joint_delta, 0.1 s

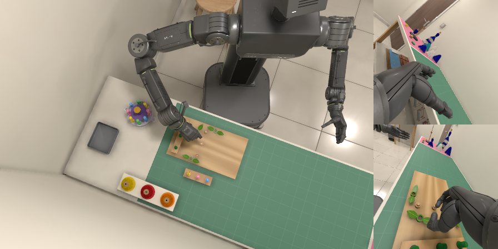R joints 1 72 -19 114 94 -52 -24, 394 -279 79, -17 17 -97, 70 72 0, 6, tips 14 26 88, 16 51 88, 5 37 61, -8 34 54, -18 33 49. L joints -40 29 9 108 25 22 101, 382 333 77, 76 -64 10, -64 -76 8, 81, tips 13 10 103, 18 -89 104, 3 -89 105, -11 -90 102, -24 -88 86. Torso joints 720. Base. Camera 647 -285 1384, -21 -2 -98, -4 100 -2

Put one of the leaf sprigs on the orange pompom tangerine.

R490486491482482519502512t500493502i498510503m500500502r500499502l500500501 B500500500
